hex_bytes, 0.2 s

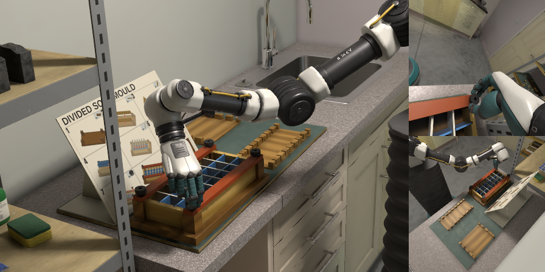R -69 700 1290, 0 100 0, 36 0 -93, 21, tips 15 26 125, 24 61 127, 6 63 126, -9 40 66, -21 39 60. Base. Camera 815, -2 39 92, 100 6 0

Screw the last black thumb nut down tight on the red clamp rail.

8047FF7FE800800800F298188507EB7F87DB7F880081C7ED8008007E57FE8007F2800800800
